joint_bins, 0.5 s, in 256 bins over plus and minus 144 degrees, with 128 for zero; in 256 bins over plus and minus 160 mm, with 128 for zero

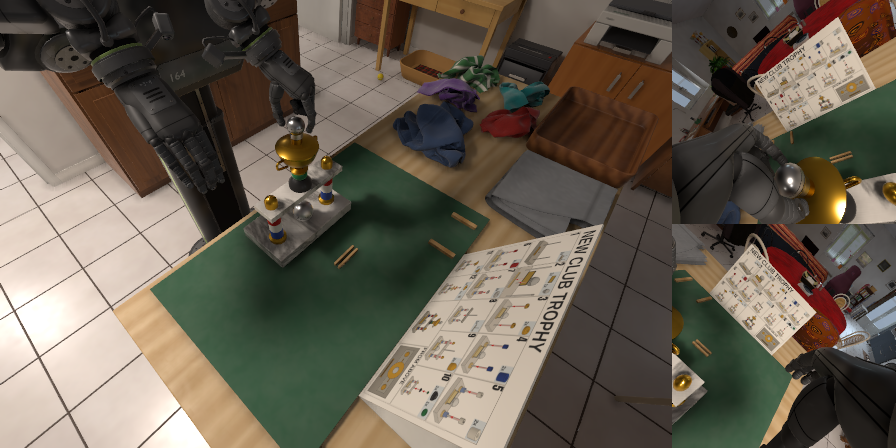R joints 147 60 -128 138 85 -69 72, 403 -197 355, -7 -2 -100, 100 4 -7, 81, tips 13 -13 102, 18 92 103, 3 92 104, -11 92 101, -23 89 85. L joints 141 5 -121 123 94 -69 130, 403 1 317, 0 0 -100, -92 -38 0, 26, tips 13 -12 105, 13 -66 105, 5 -36 62, -8 -34 55, -18 -32 50. Torso joints 777. Base. Camera 777 -321 657, -39 47 -79, 74 67 3

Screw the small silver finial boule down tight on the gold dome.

128 128 128 128 128 128 128 255 128 128 128 128 128 128 128 128 128 128 128 128 128 128 128 128 128 128 128 127 128 128 48 128 121 128 128 136 128 128 128 128 128 128 128 128 128 128 128 128 128 128
